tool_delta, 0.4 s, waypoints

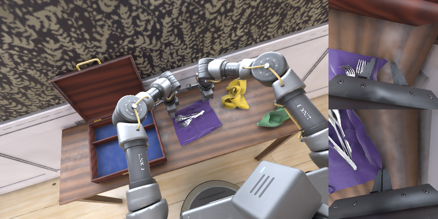R 99 866 544, 0 100 0, -26 0 97, 2. L -85 870 479, 0 100 0, -22 0 98, 44. Base. Camera 883, -13 86 49, 99 15 0

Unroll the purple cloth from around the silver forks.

R500500500500500500498 L500501494500500500499
